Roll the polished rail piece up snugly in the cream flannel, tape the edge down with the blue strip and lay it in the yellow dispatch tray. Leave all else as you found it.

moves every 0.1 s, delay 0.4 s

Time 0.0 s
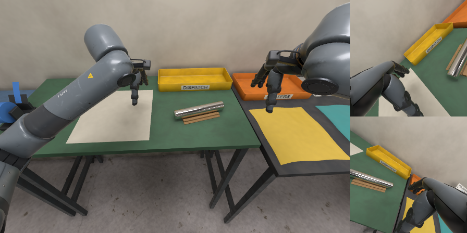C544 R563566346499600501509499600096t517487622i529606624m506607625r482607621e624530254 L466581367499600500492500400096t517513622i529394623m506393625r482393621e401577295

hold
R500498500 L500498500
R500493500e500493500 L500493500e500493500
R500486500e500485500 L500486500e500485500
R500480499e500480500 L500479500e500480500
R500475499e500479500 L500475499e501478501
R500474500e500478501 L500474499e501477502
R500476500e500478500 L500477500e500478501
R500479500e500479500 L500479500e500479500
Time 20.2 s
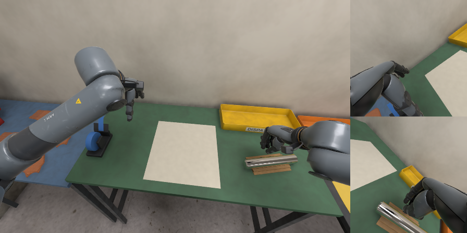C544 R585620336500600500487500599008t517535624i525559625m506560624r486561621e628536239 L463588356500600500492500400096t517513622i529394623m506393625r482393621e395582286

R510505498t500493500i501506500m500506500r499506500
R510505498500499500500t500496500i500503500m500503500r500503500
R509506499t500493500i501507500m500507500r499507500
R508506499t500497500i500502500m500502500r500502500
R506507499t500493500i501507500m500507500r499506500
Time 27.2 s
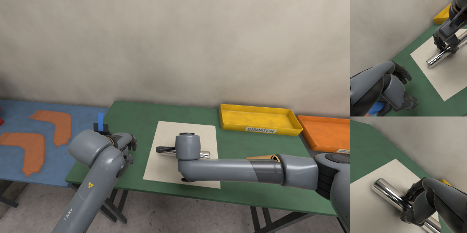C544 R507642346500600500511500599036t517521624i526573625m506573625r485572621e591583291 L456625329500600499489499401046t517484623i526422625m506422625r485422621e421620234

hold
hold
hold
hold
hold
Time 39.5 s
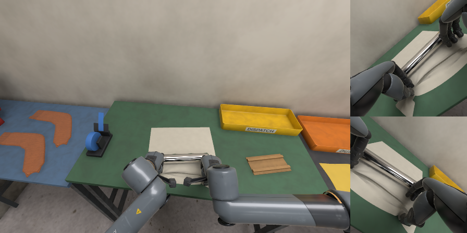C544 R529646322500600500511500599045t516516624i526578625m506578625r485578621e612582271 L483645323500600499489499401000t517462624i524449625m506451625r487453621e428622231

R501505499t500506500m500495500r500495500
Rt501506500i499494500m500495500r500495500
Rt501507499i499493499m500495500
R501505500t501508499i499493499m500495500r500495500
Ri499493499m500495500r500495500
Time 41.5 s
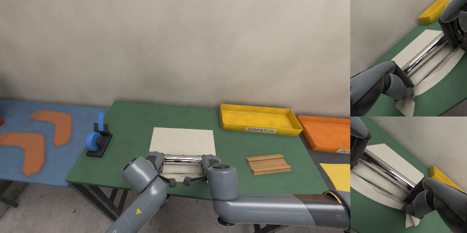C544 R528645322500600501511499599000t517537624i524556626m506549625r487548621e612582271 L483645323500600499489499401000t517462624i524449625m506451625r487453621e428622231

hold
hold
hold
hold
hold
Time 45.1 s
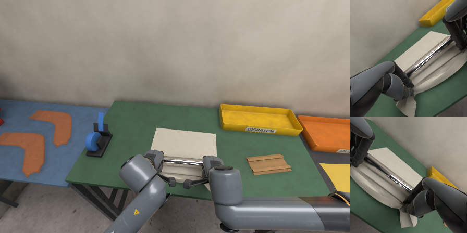C544 R528640318500600500511500599000t517537625i524551625m506549625r487547621e613580270 L483640322500600499489499401000t517462624i524449625m506451625r487453621e428622231

R502492524 L502492525
R502496526 L502496527
R502498526 L502499527
R502501525 L502501526
R502503523 L502503524
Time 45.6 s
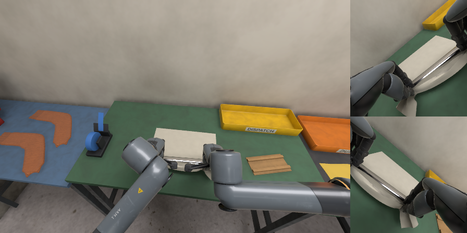C544 R529633328500600500511500599000t517537625i524551625m506549625r487547621e613576273 L484634332500600499489499401000t517462624i524449625m506451625r487453621e432624242

R501506520 L502505521e500497516
R501507516 L501507517e493496515
R501507512 L500507513e493497511
R501505508 L500505509
R501503504 L500503505
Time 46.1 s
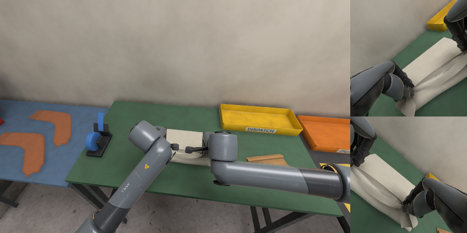C544 R530633340500600500511500599000t517537625i524551625m506549625r487547621e610575278 L485634344500600498489498401000t517462624i524449625m506451625r487453621e436623254

hold
L500500500
hold
hold
hold
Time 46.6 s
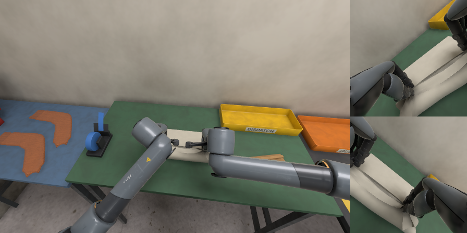C544 R530636346500600500511500599000t517537625i524551625m506549625r487547621e609576280 L485637351500600499489499401000t517462624i524449625m506451625r487453621e435622259

hold
hold
hold
R500503499500500500500
hold
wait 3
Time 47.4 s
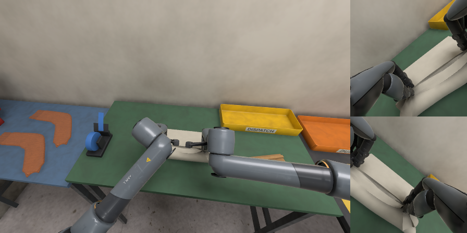C544 R530636346500600500511500599000t517537625i524551625m506549625r487547621e609576280 L485637351500600499489499401000t517462624i524449625m506451625r487453621e435622259

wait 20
R501503500t502523491i499488495m500493496r500501500 L500500502t502479492i499512495m500507496r500499500
R501503502t502516494i499493497m500497497r500503500 L501500503t502486495i499507497m500503498r500497500
R501503503t500503498i500503499m500507499r499509500 L501500504t501499498i500496499m500493499r499491500
R501503503t500504499i500504501m500504499r500505500 L501500504t500498499i500497499m500496499r499494500
R501502502t500498499i501506499m500509500r499507500e500497502 L500500504t500505500i501492500m500490500r499493500
R501499502t500498500m500504500r500503500 L500498503t500504501i501495500m500495500
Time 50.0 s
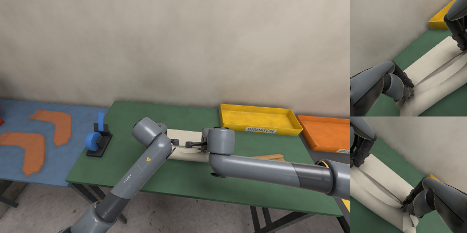C544 R530636347500600500511500599000t517537625i524551625m506549625r487547621e609576280 L485637352500600499489499401000t516462624i524449625m506451625r487452621e435622260

R501493501t500491500i501511498m500508500r499508500 L500486501t500509500i501491500m500492500r499492500
R500485500t500496500i500503500m500502500r500503500 L499472501499500500500t500502500i500498500m500498500r500496500
R495483496502500500500t500493500i501506500m500506500r499507500 L491458506492500501500t500506500i501494500m500494500r499492500e504489533
R490485491504500499500t500497500i500501500m500503500 L482450512486499502500t500502500i500498500m500498500r500497500e499478552
R484491487506500499500t500492500i501507500m500508500r499509500 L472448518481499502500t500508500i501493500m500492500r499492500e501471558
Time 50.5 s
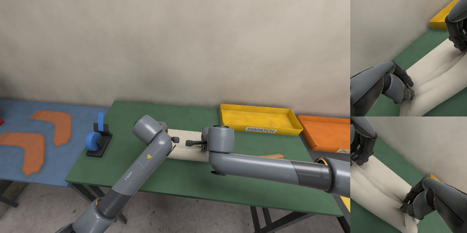C544 R530636348500600500511500599004t517537623i524557624m506558624r487556621e608575281 L485636353499600499489499401007t517465624i525441625m506441624r487443621e435621261

R479498483507500499500t500498500i500502500m500503500r500503500 L464454521479500502500t500502500i500499500m500498500r500499500e496465556
R477502479507500499500t500493500i501507500m500507500r499506500 L458466523482500502500t500507500i501494500m500494500r499494500e473460547
R476502479508500499500t500498500i500502500m500502500r500502500 L452479524487500502500t500502500i500498500m500498500r500498500e456459533
R476501478508501499500t500492500i501507500m500507500r499507500 L445490526491500501500t500507500i501493500m500493500r499493500e450460520
R476501479508501499500t500497500i500502500m500502500r500502500 L442498528493499500500t500502500i500499500m500498500r500498500e451459511
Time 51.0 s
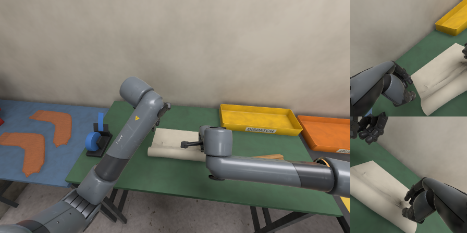C544 R527629345501600506511494599018t517530623i525564624m506564624r486565621e608575281 L478615357498598481491481402019t517471624i525435625m506436624r486435621e436614280

R477502479508500499500t500493500i501507500m500507500r499507500 L440502530493499500500t500507500i501494500m500494500r499494500e455455508
R477503480508500499500t500498500i500502500m500502500r500502500 L441504530494500500500t500502500i500499500m500499500r500499500e467458507
R478503480508500499500t500493500i501507500m500507500r499507500 L440504530495499501500t500507500i501493500m500493500r499494500e484467509
R480503481507500499500t500498500i500502500m500502500r500502500 L441504529495499501500t500502500i500498500m500498500r500499500
R486507487504500499500t500493500i501507500m500507500r499507500 L451505524495500501500t500507500i501493500m500493500r499493500
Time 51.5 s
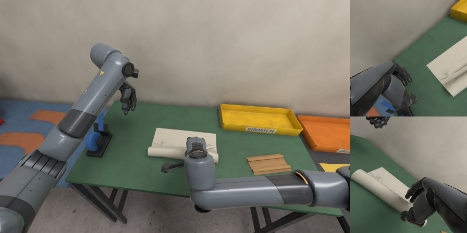C544 R513630333502598522511478597034t516522623i526572624m506572624r485572621e600583284 L448605371495590456491456411033t517478624i526429625m506428624r485428621e416592297

R493511493502500500500t500491500i501509500m500509500r499509500 L462504519497500501500t500510500i501491500m500491500r499490500
R498508498i501508500m500508500 L480503511499500501500
R500503499 L494502504
hold
hold
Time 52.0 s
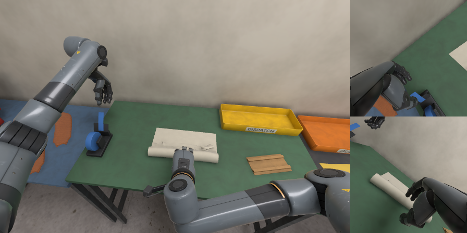C544 R503632324504594533511466594048t516515623i527579624m506579625r484580621e590591286 L418606385496584446492446416047t516485624i526422625m506421625r485422621e409573303

hold
hold
hold
L501501500
hold
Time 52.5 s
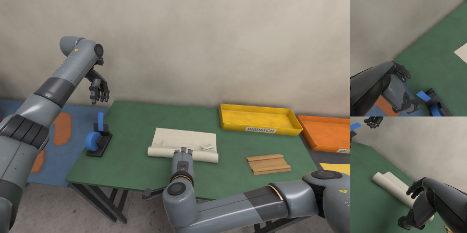C544 R503634324504594534511466593061t516508623i527586624m506586624r484586621e589592286 L414606387495584446493445417061t516493624i527415625m506414625r484414621e411570306

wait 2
Rt505502501i500504500m500501500
Rt530516500i502516498m500512501r500504500
Rt551541488i504537489m500528501r499516499
Rt551564470i505544481m500549490r496538492
Rt523574455i504535480m500549481r496545484
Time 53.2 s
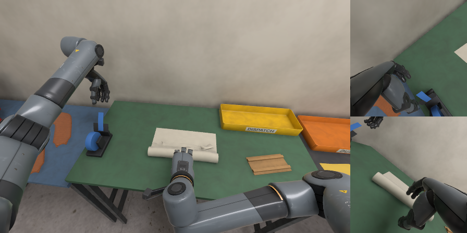C544 R503634324504594534511466593061t516508623i527586624m506586624r484586621e589592285 L415607387495584446493446416061t516493624i527415625m506414625r484414621e411570305

Rt493560461i502519486m500537478r496536482
Rt483534477i501508493r498517488
Ri501506494m500509492r499510491
Rt492505497r499507493
Rt494503499i500502498 Li500499500
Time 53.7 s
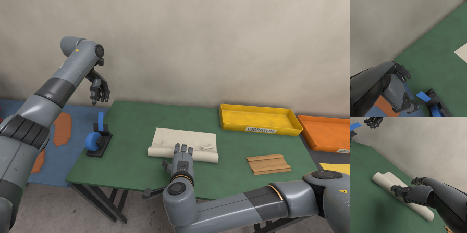C544 R503634324504594534511466593048t578567598i532631608m506633618r481621615e589592285 L415607387495584446493446416061t516493624i527415625m506414625r484414621e411570305

Rt494503499i500501498m500501499 Lt500505500i500494501m500510498r501506499
Rt498501499i500501498m500502498 Lt500512500i501489501m500532480r502527489
Rt502500499i500500499 Lt501517499i502484500m500539462r503544466
Rt501500500i500499500 Lt501516498i502486498m500529459r502538451
Lm500512473r501519458
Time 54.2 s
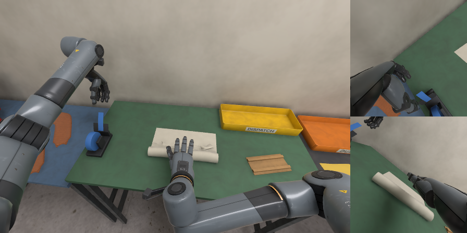C544 R503634324504594534511466593029t560602575i533642598m506653602r478644598e589592285 L415607387495584446493446416062t516493624i527415625m506414625r484414621e411570305

Ri500504495 Lt500504499
Rt501500500 Lm500501494
Lm500500495r500500498
R500507501t499500500e498499501 Lt500499500i500504501
R500519501t497501500i500499500e497502499 Lt500494502i499510503m500500498r500500498
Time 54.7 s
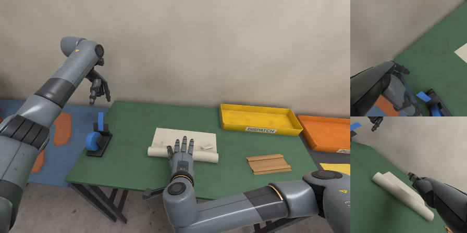C544 R503634324504594534511466593026t559603574i533638603m506654601r478644597e589592285 L415607387495584446493446416070t517512622i529396624m506455582r487460575e411570305

R499530502i500503496e496507496 Lt500498501i500506501r500500499
R499539503500500500500t496502500e494510495 Lt500494501
R500537502t501500500e494509495 Lt500494502i500503501
R500525500t501500500e496506496 Lt500498501i500500499
R500513499t501499500e498504498 Lt500497500i500502499
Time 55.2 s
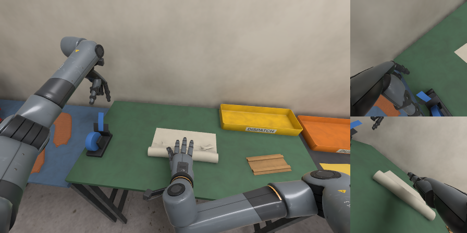C544 R503636324504594534511466593028t560602574i533640600m506654601r478644597e589593285 L415607387495584446493446416070t517513622i529397624m506456575r487460567e411570305

Rt502499500 Li500501499
R501505499t499500500i499496505m500499500 Li500499500
Rt499501500m500499500 Lt499499500i500500501
Rr500498502 Li500501500
Rt499500500i499496504m500499501r500498502 Lt500499500i500501500
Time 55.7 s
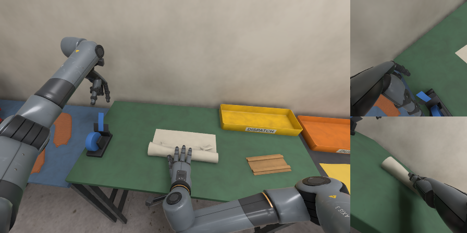C544 R502652325504593535511464593030t559603574i534645594m506654600r478646595e586597284 L415607387495584446493446416059t517505624i528404625m506456575r487460566e411570306

Ri500498501m500501499r500498502
Ri499495504m500498501r500498502 L500499501
Ri500498500m500501497r500498502
Ri499495504m500500499r500498503
Ri500497500m500499500
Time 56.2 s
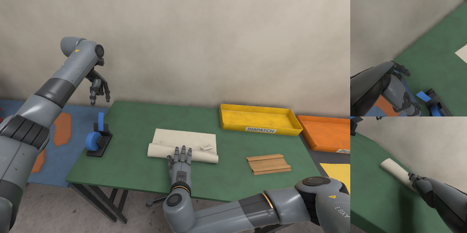C544 R503652325504593537511463592029t559603574i533644596m506654601r478645596e586597284 L415607387495584446493446416056t517503624i528405625m506456575r487460566e411570306

Ri500497502m500499502r500497504 L500500500
Ri500497502r501496505
Ri500497504m500499502
Ri499496505r500497504
R501503502i499496506m500498503
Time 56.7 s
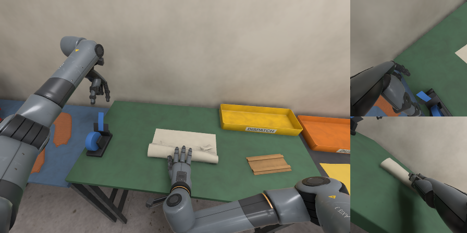C544 R503652325504593536511464592030t558603574i534644593m506654599r478646595e586597284 L415607387495584446493446416056t517503623i528404625m506456575r487460566e411570306

R502503509i500497505r501495505
R503504516i499496506r501494506
R504504523i500498504m500498502r501494505
R504504527i499495507
R504504530i499495506
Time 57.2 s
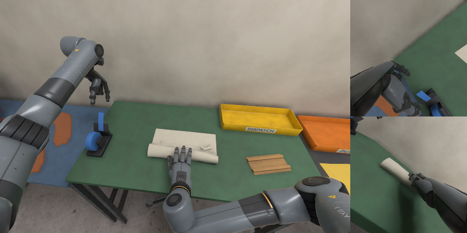C544 R503652325504593536511464593029t558603574i534644593m506654600r478646595e586597284 L415607387495584446493446416056t517503623i528404625m506456575r487460566e411570306

R504503530i499496505m500501499
R505504529t502500500i500496503r500503498
R506506530i500502498m500501499r500504497 L500501501
R506507531t501500500i500503496
R504507531t501499501
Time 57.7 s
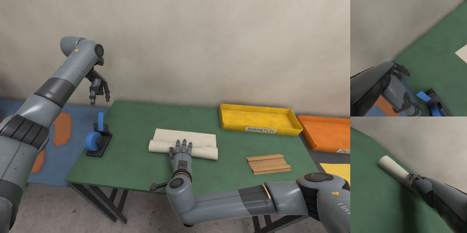C544 R504653337504594535511465593027t557603574i533642598m506651603r479640600e586594285 L415607387495584446493446416056t517503623i528404625m506456575r487460566e411570306

R504506530t501499501
R505506528
R504506524
R503505518t503499501
R502504510
